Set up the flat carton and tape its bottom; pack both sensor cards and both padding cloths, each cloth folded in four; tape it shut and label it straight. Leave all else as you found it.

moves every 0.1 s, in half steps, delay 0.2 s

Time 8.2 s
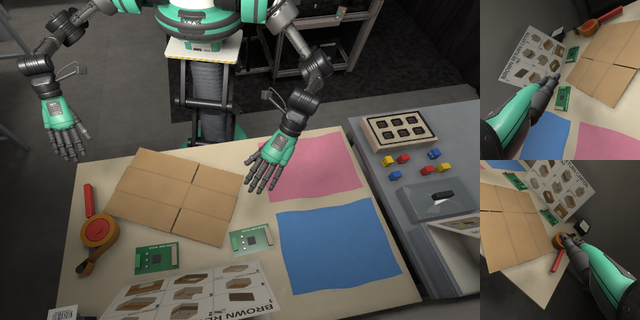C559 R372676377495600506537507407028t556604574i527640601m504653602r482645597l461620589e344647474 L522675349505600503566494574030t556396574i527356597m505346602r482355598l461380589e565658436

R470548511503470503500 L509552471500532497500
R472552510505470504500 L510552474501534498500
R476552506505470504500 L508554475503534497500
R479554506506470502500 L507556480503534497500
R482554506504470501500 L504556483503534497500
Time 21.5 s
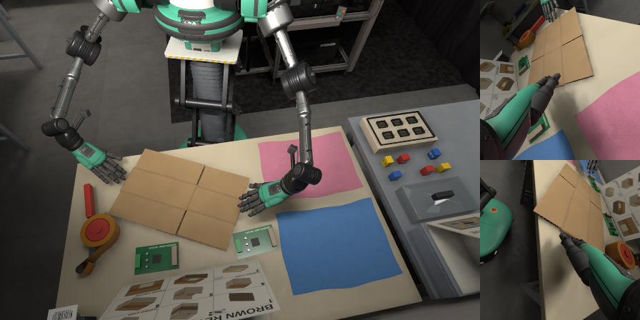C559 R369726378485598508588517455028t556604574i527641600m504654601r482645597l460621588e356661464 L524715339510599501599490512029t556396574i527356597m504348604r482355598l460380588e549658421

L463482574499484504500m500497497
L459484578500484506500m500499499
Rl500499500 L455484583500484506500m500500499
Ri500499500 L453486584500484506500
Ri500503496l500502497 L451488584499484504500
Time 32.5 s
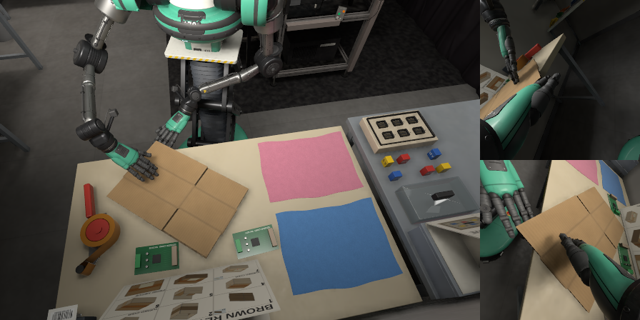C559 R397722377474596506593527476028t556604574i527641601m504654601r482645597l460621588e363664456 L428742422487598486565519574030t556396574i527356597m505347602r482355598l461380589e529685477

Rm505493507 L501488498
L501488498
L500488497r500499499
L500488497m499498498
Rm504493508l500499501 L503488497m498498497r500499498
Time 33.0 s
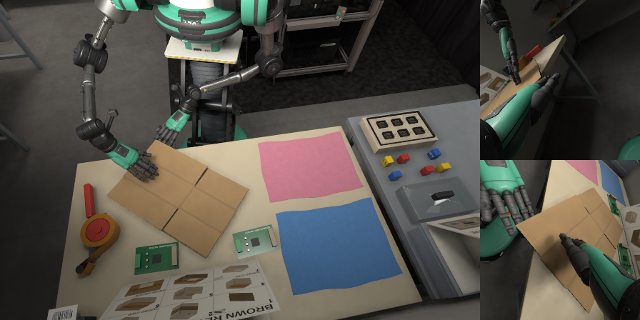C559 R397722377474596506593527476028t556604574i527641601m505654601r482645597l460621588e363664456 L428740422488598486565518573029t556396574i527356597m505347603r483356599l461380589e529685477

Rl500502497 L503490497m498498497
Rm504492509 L503490497m498498497r499498497
L501488496
Rm504492508 L501486496r498497497
Ri500499500 L501486496
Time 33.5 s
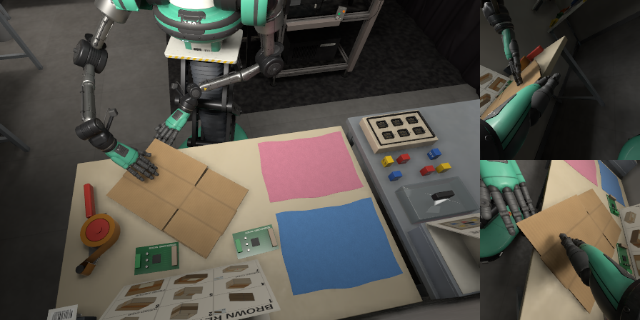C559 R397722377474596506593526475029t556604574i527641601m505654601r482645597l461620588e363664456 L428738422488598487565518573029t556396574i527356597m505347603r483357599l461380589e530685476

Ri500503496 L501486496m498498497
Rm504491509 L501488496r499498497
Ri500505494 L501488496m497497496
R500500500500500500500m504491510 L500500500500500500500m497497496r498497496
Ri500503496 L498502499499500502500r498497497
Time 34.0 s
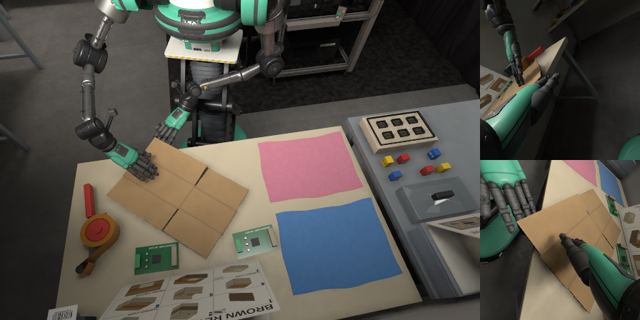C559 R397722377475597505593526475028t556604574i526640601m505654600r482645597l461621588e363664457 L429736422488598487566518573029t556396574i527356597m505348603r483356599l460380589e530685476

Ri500499500m503492508
Rm502493507 Lm499498498r499498498
Ri500499500 Lm499498499
Ri501505494m502494505 Lm500498498r500498497
Rm502494506 Lm500498497
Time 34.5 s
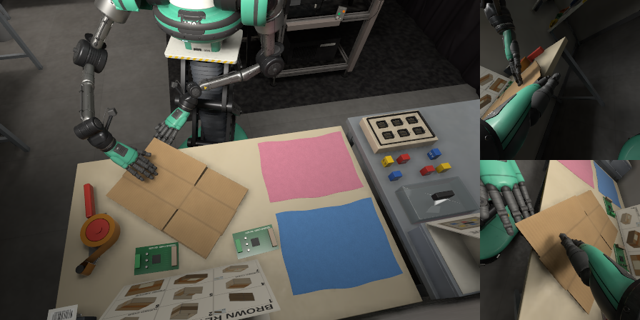C559 R398721377477597505594524475026t556604574i526638603m506651605r482645597l461621588e363664457 L428736422488598487566518573029t556396574i527356597m503347602r481354596l460380588e530685476

Rm501495505 L498498499499498502500m500497496
Rm501496504 L500496497m500498497r499499498
R499508502i500499500 L500494497
R499512502m501497503 L501492496m500499499
R499514502i500499500m501497503 L501490496r499499499
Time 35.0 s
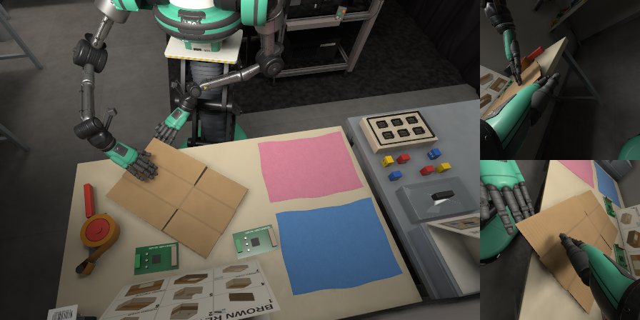C559 R397721377477597505594524475027t556604574i527641600m505651604r482645597l461621588e363664457 L428736422488598487565518573030t556396574i527356597m504346601r483355597l460379588e530685476

R499514502i501505494m501497503 L501490496m500498498r499499499
L501488496
Ri501506493m501496504l500499501 L501488496m501498497r499497497
R500510503i500504495l499502497 L501488496
Ri500499500m501496505 L501488496m501497497r499497496
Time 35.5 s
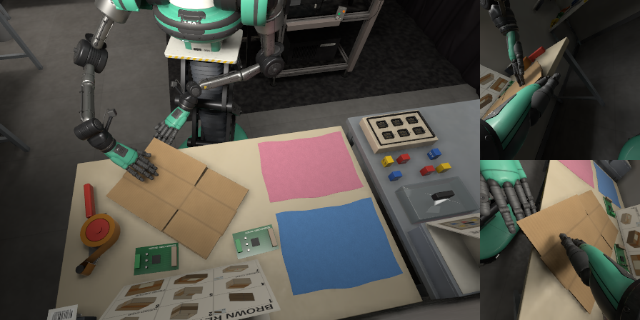C559 R397722376478597504594523475028t556604574i527641600m505654601r482645597l461621588e363664457 L429734421488598487565518574030t556396574i527356597m504347603r483357599l460379588e530685476

Ri500499500m501495506 L501488496m501496496r499497496
Ri500499501 L501488496
Ri500503497 L501488496m501497496r499495494
Ri500503496 L501488496m500497496
Ri500503496m502494507 L500488494m500498497r498495493
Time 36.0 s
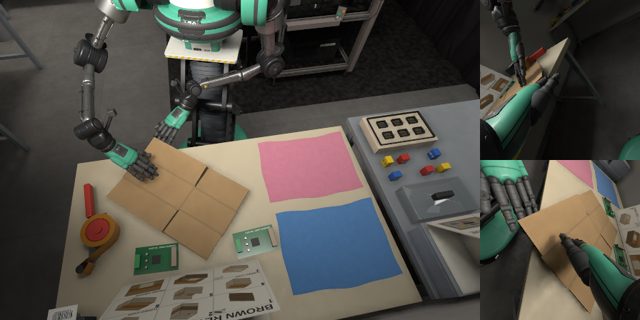C559 R398722376478598504594522474028t556604574i526640601m504654601r482645597l460621588e363664457 L429733421488599487565517574030t556396574i527356597m505346602r483357600l460379588e531685476

R499514504i501503496m503493508 L500488494r498494492l500498497
L500486494m500498496
Ri501503495 L500486494496500502500m500497495r498492490
Ri501503495 L500488494m500498497r499491489
Ri501502495m504492509 L500490494m500499498
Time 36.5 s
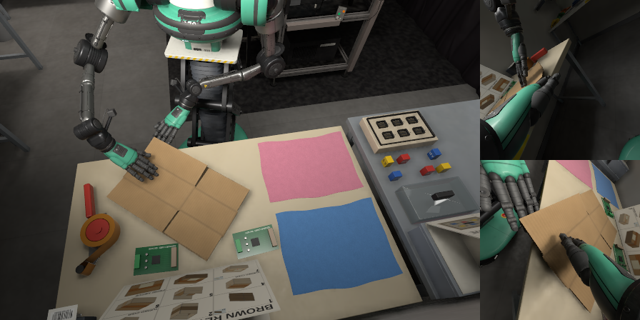C559 R397722376479598503594521474030t556604574i526643598m503656599r482645597l460621588e363664457 L429731420488599488565517574030t556396574i527356597m505346602r482359601l461379588e531685475

Ri502503495m504491510 L500490494r499490488
Ri502503494 Lm500499498r498490487
Ri502504493 Lm500499498
Ri502504493m505490511 Lm500498497r498491487
Ri502504492m505489511 Lr498491488
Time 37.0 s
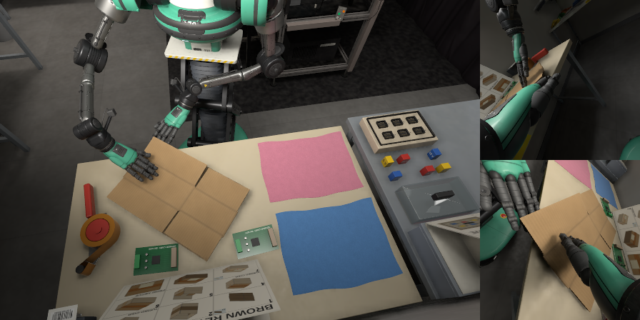C559 R397721376479598503594521474031t556604574i527644596m503656599r482645597l460621588e363664458 L430730420488598487565517574029t556396574i527356597m505348604r483357600l461379588e531685475

Ri500503495m505489512l500499501 Lm500497496
Ri499501499m506488513l500502497 Lr498492490
Ri499499501m506487513 Lr498492489
Rm506486514 Lr498491488
Ri500499502m506486514
Ri500498502m506486514
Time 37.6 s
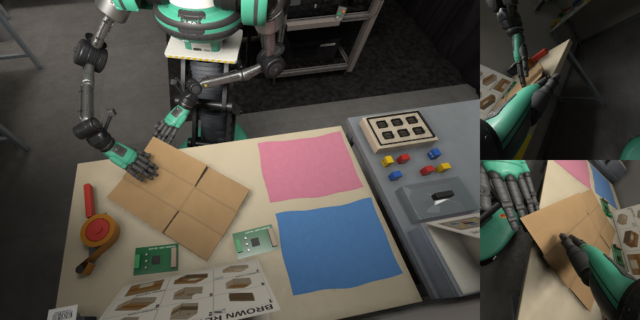C559 R398721376480598503594520473032t556604574i527646594m503656599r482645597l461620588e363664458 L430730420488598487565517574028t556396574i527356597m505349605r483356598l461379588e531685475

R499518507504496514500m506485514
R498520509501496514500m506485515
R498522509500496516500i500499501m506485515 L497490497
R496524510501498517500m507485515 Lr498493490
R498524509501498517500 L498488496
